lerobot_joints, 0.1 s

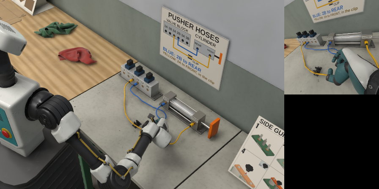R joints -6 43 98 78 -40 22, 459 -324 62, 18 75 -63, 97 -26 -3, 12, tips 17 28 106, 17 67 108, 6 43 74, -10 40 66, -21 39 59. Torso joints 439. Base. Camera -575 -873 1361, 63 37 -68, 50 -87 0
{"j1.pos": -6.5, "j2.pos": 43.4, "j3.pos": 98.4, "j4.pos": 78.4, "j5.pos": -39.8, "j6.pos": 22.2, "grip.pos": 13, "thumb_x.pos": 17.4, "thumb_y.pos": 27.6, "thumb_z.pos": 106.3, "index_x.pos": 17.3, "index_y.pos": 66.8, "index_z.pos": 107.7, "middle_x.pos": 6.2, "middle_y.pos": 43.2, "middle_z.pos": 74.1, "ring_x.pos": -10.0, "ring_y.pos": 40.1, "ring_z.pos": 66.0, "little_x.pos": -21.3, "little_y.pos": 39.3, "little_z.pos": 59.3, "t1.pos": 439.1, "forward.pos": 0.0, "left.pos": 0.0, "turn_left.pos": 0.0}

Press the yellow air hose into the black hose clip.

{"j1.pos": -5.9, "j2.pos": 44.6, "j3.pos": 94.5, "j4.pos": 94.2, "j5.pos": -41.8, "j6.pos": 6.8, "grip.pos": 13, "thumb_x.pos": 16.7, "thumb_y.pos": 27.2, "thumb_z.pos": 106.4, "index_x.pos": 16.9, "index_y.pos": 66.2, "index_z.pos": 107.6, "middle_x.pos": 6.1, "middle_y.pos": 43.3, "middle_z.pos": 74.3, "ring_x.pos": -10.0, "ring_y.pos": 40.0, "ring_z.pos": 66.0, "little_x.pos": -21.6, "little_y.pos": 39.6, "little_z.pos": 58.5, "t1.pos": 439.1, "forward.pos": -0.2, "left.pos": 0.0, "turn_left.pos": 0.0}
